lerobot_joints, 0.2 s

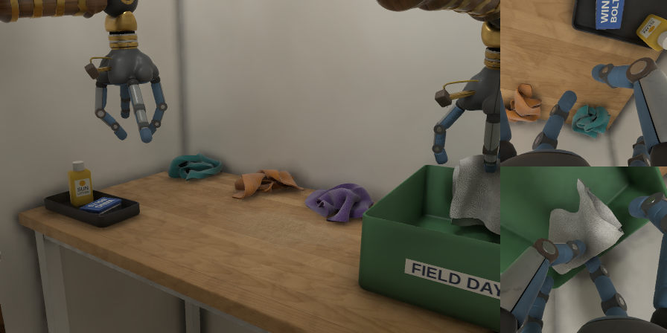R joints 23 19 -1 69 5 -74 -20, 701 -473 156, 24 -1 -97, 97 -6 25, 5, tips 0 -10 179, 85 0 180, -2 14 181, -84 0 180. L joints -56 -14 44 107 9 -92 -21, 488 229 185, 8 0 -100, -82 57 -7, 37, tips 0 28 179, 144 0 160, 0 -28 179, -144 0 159. Torso joints 722. Base. Camera -181 -481 339, 83 50 -25, 52 -86 0
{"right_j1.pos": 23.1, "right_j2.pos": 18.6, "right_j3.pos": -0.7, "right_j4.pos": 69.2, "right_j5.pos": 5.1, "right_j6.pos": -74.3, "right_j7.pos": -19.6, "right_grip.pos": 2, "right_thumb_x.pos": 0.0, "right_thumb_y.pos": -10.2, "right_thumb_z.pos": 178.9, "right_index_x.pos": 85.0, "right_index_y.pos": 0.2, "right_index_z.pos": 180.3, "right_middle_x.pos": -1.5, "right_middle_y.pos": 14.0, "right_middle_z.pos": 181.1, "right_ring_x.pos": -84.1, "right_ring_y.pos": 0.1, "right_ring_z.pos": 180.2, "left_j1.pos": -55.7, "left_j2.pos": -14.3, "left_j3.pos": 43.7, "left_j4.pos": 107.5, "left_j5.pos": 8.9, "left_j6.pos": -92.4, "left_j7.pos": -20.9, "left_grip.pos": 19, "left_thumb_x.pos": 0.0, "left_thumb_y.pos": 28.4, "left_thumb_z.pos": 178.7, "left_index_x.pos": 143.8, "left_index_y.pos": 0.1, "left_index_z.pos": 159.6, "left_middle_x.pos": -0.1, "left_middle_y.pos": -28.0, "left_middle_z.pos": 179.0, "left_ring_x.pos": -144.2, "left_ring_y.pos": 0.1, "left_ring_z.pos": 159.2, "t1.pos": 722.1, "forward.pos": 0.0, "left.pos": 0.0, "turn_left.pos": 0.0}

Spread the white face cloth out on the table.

{"right_j1.pos": 22.9, "right_j2.pos": 19.3, "right_j3.pos": -0.8, "right_j4.pos": 67.8, "right_j5.pos": 5.1, "right_j6.pos": -73.6, "right_j7.pos": -19.5, "right_grip.pos": 0, "right_thumb_x.pos": 0.0, "right_thumb_y.pos": -7.8, "right_thumb_z.pos": 177.6, "right_index_x.pos": 84.6, "right_index_y.pos": 0.2, "right_index_z.pos": 180.4, "right_middle_x.pos": 0.2, "right_middle_y.pos": 10.0, "right_middle_z.pos": 179.0, "right_ring_x.pos": -84.3, "right_ring_y.pos": 0.1, "right_ring_z.pos": 180.2, "left_j1.pos": -55.7, "left_j2.pos": -14.2, "left_j3.pos": 43.7, "left_j4.pos": 107.5, "left_j5.pos": 8.9, "left_j6.pos": -92.4, "left_j7.pos": -20.9, "left_grip.pos": 19, "left_thumb_x.pos": 0.0, "left_thumb_y.pos": 28.9, "left_thumb_z.pos": 179.3, "left_index_x.pos": 146.5, "left_index_y.pos": 0.1, "left_index_z.pos": 157.0, "left_middle_x.pos": 0.0, "left_middle_y.pos": -27.9, "left_middle_z.pos": 179.0, "left_ring_x.pos": -146.3, "left_ring_y.pos": 0.1, "left_ring_z.pos": 157.2, "t1.pos": 722.1, "forward.pos": 0.0, "left.pos": 0.2, "turn_left.pos": 0.0}
